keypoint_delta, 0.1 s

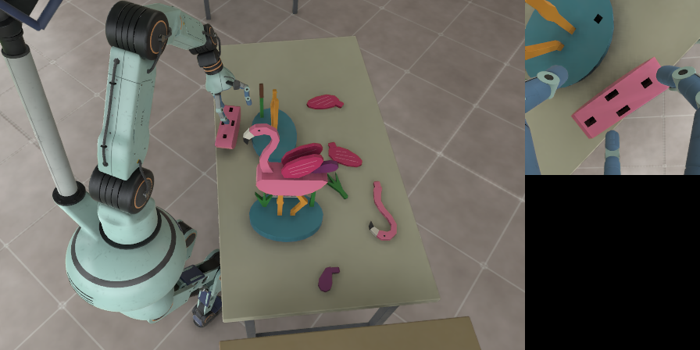R -111 1035 930, 29 93 -22, -93 22 -30, 99, tips 0 -58 146, 50 29 146, -50 29 147. Base. Camera 1201, -1 84 54, 100 1 0

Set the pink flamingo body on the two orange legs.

R501502497485516498466502524t500500500i500500500m500500500
